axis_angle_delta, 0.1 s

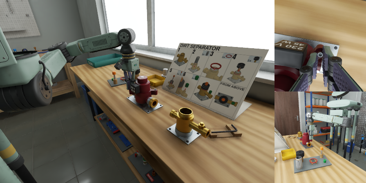R 640 -33 95, 0 0 -100, 6 100 0, 8. Base. Camera 178 -501 390, 65 61 -45, 65 -75 -7

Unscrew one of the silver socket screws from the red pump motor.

position: -0.1 0.4 0.0; rotation: 0.00 0.00 1.00 31.0; gripper: 0.6
base: 0.0 0.0 0.0
